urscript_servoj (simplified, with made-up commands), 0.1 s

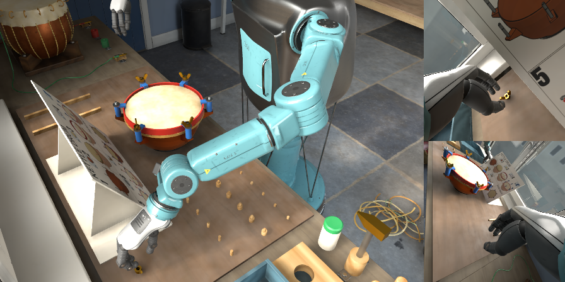R joints 95 77 -67 107 106 -70 -23, 502 -330 212, 0 0 -100, 62 78 0, 26, tips 15 26 125, 24 67 126, 6 67 125. L joints 108 50 -116 58 87 -38 29, 692 469 69, 0 -1 -100, -97 -23 0, 26, tips 16 -27 124, 24 -68 126, 6 -68 125. Torso joints 188. Base. Camera 727 934 790, -30 -68 -67, -91 41 -1
right: servoj([1.6585, 1.3479, -1.1699, 1.8645, 1.8532, -1.2155, -0.3968])
right: rq_move(185)
right: set_thumb([0.015, 0.026, 0.125])
right: set_index([0.024, 0.067, 0.126])
right: set_middle([0.006, 0.067, 0.125])
left: servoj([1.8825, 0.8762, -2.0200, 1.0106, 1.5258, -0.6685, 0.5014])
left: rq_move(185)
left: set_thumb([0.016, -0.027, 0.124])
left: set_index([0.024, -0.068, 0.126])
left: set_middle([0.006, -0.068, 0.125])
set_torso([0.188])
set_base([0.000, 0.000, 0.0000])

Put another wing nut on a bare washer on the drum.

right: servoj([1.6580, 1.3486, -1.1699, 1.8648, 1.8544, -1.2148, -0.3974])
right: rq_move(184)
right: set_thumb([0.015, 0.027, 0.125])
right: set_middle([0.005, 0.068, 0.126])
left: servoj([1.8227, 0.8123, -1.9902, 0.8986, 1.5695, -0.6437, 0.4412])
left: set_thumb([0.015, -0.026, 0.124])
left: set_middle([0.005, -0.067, 0.125])
set_base([0.000, 0.000, 0.0001])
